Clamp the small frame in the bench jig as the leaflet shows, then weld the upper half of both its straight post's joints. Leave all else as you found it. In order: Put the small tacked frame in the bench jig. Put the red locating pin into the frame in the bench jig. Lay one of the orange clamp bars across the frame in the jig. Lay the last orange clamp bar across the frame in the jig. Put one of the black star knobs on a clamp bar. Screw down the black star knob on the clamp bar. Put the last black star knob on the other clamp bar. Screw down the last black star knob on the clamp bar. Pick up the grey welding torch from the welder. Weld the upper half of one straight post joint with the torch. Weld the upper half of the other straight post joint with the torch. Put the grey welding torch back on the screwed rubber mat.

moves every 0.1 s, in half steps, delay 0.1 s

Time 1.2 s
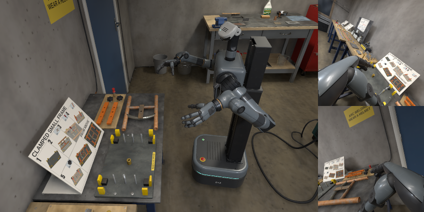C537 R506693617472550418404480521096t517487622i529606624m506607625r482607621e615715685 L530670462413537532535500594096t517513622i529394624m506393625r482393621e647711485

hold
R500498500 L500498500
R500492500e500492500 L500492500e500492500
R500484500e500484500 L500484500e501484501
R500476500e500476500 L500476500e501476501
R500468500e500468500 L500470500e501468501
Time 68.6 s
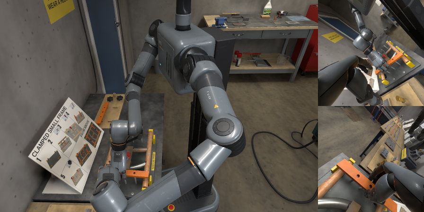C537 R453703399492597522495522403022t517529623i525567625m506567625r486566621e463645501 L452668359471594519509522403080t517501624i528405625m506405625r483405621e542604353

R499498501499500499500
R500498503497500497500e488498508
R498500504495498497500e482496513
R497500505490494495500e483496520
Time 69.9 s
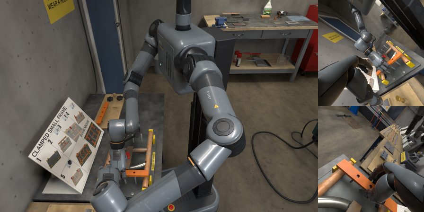C537 R452705400496599514500514401022t517528623i525567625m506567625r486566621e460646506 L452668359471594519509522403080t517501624i528405625m506405625r483405621e542604353

R500498500
R501502499
R501504499499500501500
R501506499
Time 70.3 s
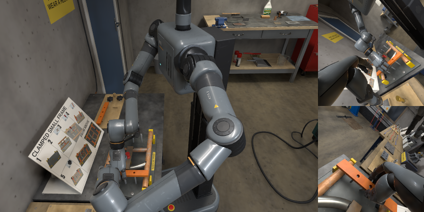C537 R452706400497599513501513401022t517528623i525567624m506567625r486566621e460646506 L452668359471594519509522403080t517501624i528405625m506405625r483405621e542604353

R501510501
R501512501m500483492r500494499
R500512500
R500510500
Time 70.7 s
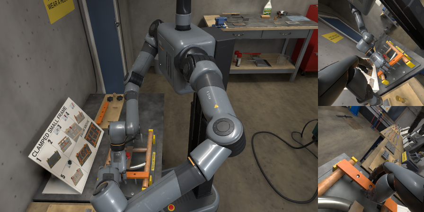C537 R452709400496599513501513401022t517528623i525567624m506567625r486566622e461646506 L452668359471594519509522403080t517501624i528405625m506405625r483405621e542604353

R500508500
R500504500i498477491r501493498
hold
R501498501
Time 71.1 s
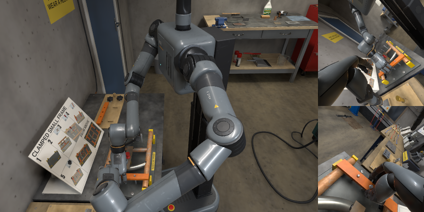C537 R452711399496599513501513401022t517528623i525567624m506567624r486565622e462646505 L452668359471594519509522403080t517501624i528405625m506405625r483405621e542604353

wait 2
R501502501t501519494i499488497m500491497r500496499
Rt500499500i500499500m500499500r500499500
Ri500501500m500501500r500501500
Rt500499500i500502500m500502500r500502500
Rt500499500i500502500m500502500r500503500
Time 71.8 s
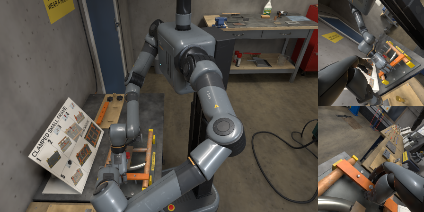C537 R452711400496599513501513401027t517525623i526569625m506568625r486567622e462647505 L452668359471594519509522403080t517501624i528405625m506405625r483405621e542604353

Rt500499500i500503500m500503500r500503500
Rt500491500i501508500m500508500r499510500
Rt500487500i501512500m500512500r499511499
Ri501509500m500509500r499510499
Ri500504500
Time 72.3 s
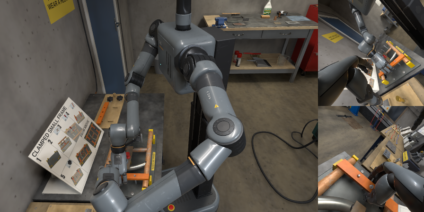C537 R452711400496599513501513401047t517516623i526579625m506578625r485577621e462647505 L452668359471594519509522403080t517501624i528405625m506405625r483405621e542604353

Rt500498500
hold
hold
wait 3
R500490500
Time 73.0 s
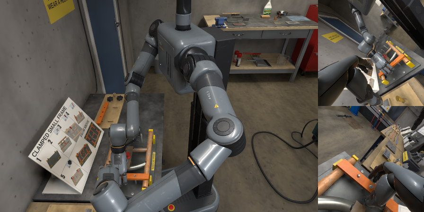C537 R452711400496599513501513401053t517512623i527581625m506581625r484581621e462647505 L452668359471594519509522403080t517501624i528405625m506405625r483405621e542604353

R500480500
R498466504e482494510
R498458513500498500500
R498456534499492501500
